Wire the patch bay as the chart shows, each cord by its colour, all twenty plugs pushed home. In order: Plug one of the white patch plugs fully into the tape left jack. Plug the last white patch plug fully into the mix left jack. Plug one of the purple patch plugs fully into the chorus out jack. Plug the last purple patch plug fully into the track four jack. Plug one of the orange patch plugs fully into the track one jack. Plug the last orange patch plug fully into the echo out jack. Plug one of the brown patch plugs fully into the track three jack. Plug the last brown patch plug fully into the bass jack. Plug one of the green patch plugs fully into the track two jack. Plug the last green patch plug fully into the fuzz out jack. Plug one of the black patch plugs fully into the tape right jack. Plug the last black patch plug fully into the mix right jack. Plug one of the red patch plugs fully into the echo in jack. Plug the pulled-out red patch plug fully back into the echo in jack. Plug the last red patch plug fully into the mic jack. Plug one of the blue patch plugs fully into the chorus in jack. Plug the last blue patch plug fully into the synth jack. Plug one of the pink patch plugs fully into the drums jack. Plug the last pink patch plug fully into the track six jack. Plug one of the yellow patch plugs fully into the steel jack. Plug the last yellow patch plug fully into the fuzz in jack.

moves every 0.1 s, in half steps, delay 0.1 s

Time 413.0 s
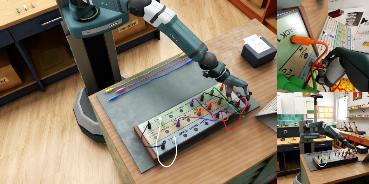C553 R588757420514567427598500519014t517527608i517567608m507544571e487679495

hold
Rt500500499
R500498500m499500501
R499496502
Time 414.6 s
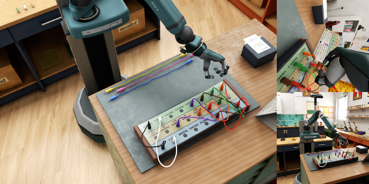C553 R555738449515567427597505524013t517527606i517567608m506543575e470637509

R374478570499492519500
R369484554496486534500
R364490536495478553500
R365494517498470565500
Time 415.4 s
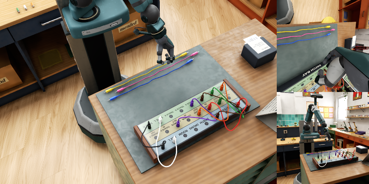C553 R505735460495569428555562556013t517527606i517567608m506543575e445618520

R381504475532454559500
R378508472541454553500
R378512472548454546500
R376520474558458536500
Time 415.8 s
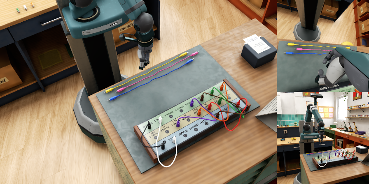C553 R480737456488583445507556583013t517527606i517567608m506543575e444621511

R382532476565462526500
R394556477569466517500
R413578480564472506500
R451594490544482500500
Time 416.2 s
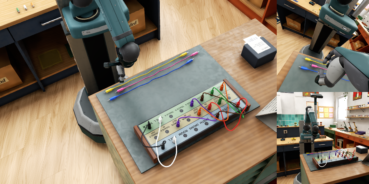C553 R456748452487598485479512597013t517527606i517567608m506543575e444633490

R484598498523490499500
R503580502510494500500
R504556501504496501500
R502530501
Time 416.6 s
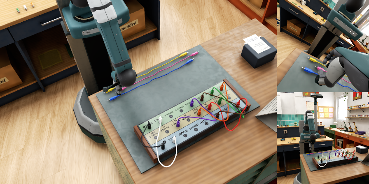C553 R454765452488599496473500596013t517527606i517567608m506543575e447646479

hold
hold
hold
R485524490501504498500
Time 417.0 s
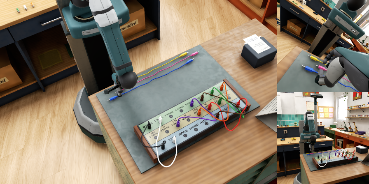C553 R454766452488599496473501596013t517527606i517567608m506543575e448646479

R473548483501506498500
R476554485501506498500
R489544495
R497532500
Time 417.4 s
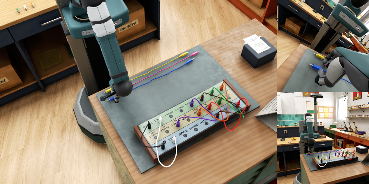C553 R450776450489599498477500597013t517527606i517567608m506543575e446653473

R500524503
R500514500
R500508500
hold
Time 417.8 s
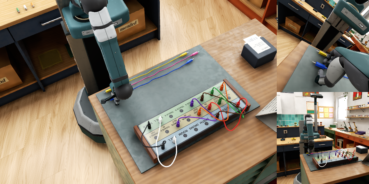C553 R450780450489599497477500597013t517527606i517567608m506543575e447656472

hold
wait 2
R500500500t500505500i500495500
hold
Ri500495500
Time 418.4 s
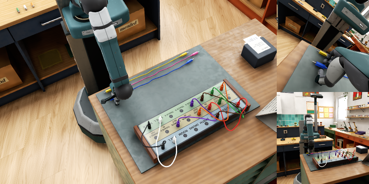C553 R450780450489599497477500597009t517530606i518564608m506543575e447656472

Rt500502500i501495500
Ri501495500
Rt500498500i501495500
Rt500496500i500495500
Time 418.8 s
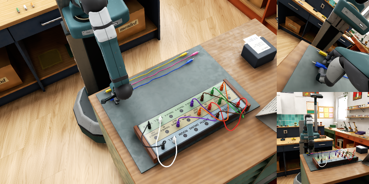C553 R450779450489599497477500597005t517531606i519559608m506543575e447656472

Rt500501499i500498498m500500499
Rt501507497i501495496m501500497
R500502500t501509497i501495496
Rt501505498i501497498m500500497
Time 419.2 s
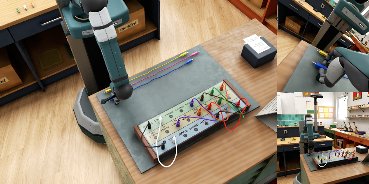C553 R450780450489599497477500597002t518533605i519556606m506543572e447656472

Rt500505499i500495499m500500497
Ri501495499m500500497
Rt500505498m500500497
R500498500t500506497i501493497m500500497
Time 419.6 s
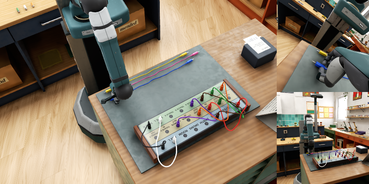C553 R450779450489599497477500597001t518534606i519557607m506543569e447656472

R500494500t500507496i501492496m500500497
R500484500m500500497
R500472500t501509495i502490495m500500497
R500474500t501509496m500501498
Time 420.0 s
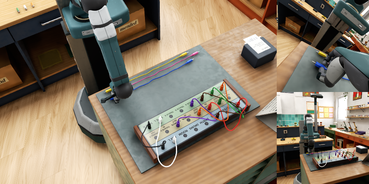C553 R450776450489599497476500597001t518534606i519556607m506543565e446654473

R498486499m500501498
Rt501510495
R500500500m500501499
hold
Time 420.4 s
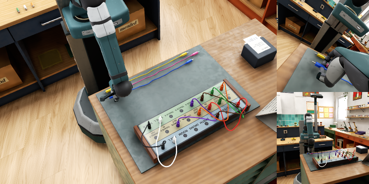C553 R450775450489599497477500597001t518534606i519556608m506545563e446652474

Ri502490494
hold
hold
hold
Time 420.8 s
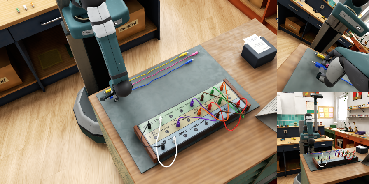C553 R450775450489599497477500597001t518534606i520556608m506545563e446652474

R499468502492506501500
R499434502484510501500
R499404504477514501500
R502390504472520502500
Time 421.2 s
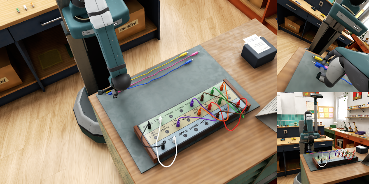C553 R450760450487598485484513598001t518534606i520556608m506545563e443641482

R518386503460528501500
R535396503448534497500
R549422503441538490500
R557446499441542483500
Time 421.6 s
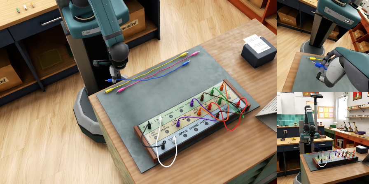C553 R457741449483589457506544589001t518534606i520556608m506545563e438623503

R561466494444544475500
R563478493448544466500
R568488494453544459500
R571492496457542453500
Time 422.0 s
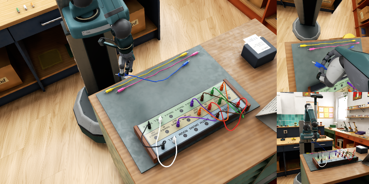C553 R470735447482571432544568559001t518534606i520556608m506545563e434616517

R574496496462540446500
R574498496467538443500
R577498491472536439500
R582500484477532435500
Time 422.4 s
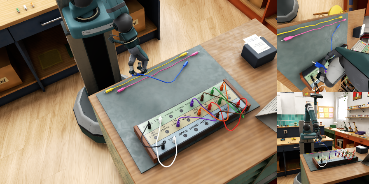C553 R485734444487559420582552525001t518534606i520556608m506545563e436616519

R589504475481528430500
R596506465484526430500
R602510445489518439500
R608516427492512453500
